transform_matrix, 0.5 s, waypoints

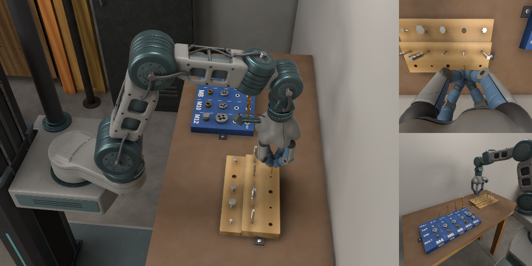R 593 6 91, 0 0 -100, 70 71 0, 0, tips 0 -8 158, 8 0 158, 0 8 159, -9 0 158. Base. Camera 510 -789 980, -9 70 -71, 99 12 -2
matrix: -0.711 0.703 0.002 0.593 0.703 0.711 0.004 0.006 0.002 0.004 -1.000 0.091; gripper: 0.000; thumb: 0.000 -0.008 0.158; index: 0.008 0.000 0.158; middle: 0.000 0.008 0.159; ring: -0.009 0.000 0.158
base: 0.000 0.000 0.000

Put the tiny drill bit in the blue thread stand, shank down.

matrix: -0.712 0.703 0.000 0.597 0.703 0.712 0.003 0.178 0.003 0.002 -1.000 0.128; thumb: 0.000 0.001 0.153; index: -0.004 0.000 0.151; middle: 0.000 -0.009 0.149; ring: 0.004 0.000 0.151
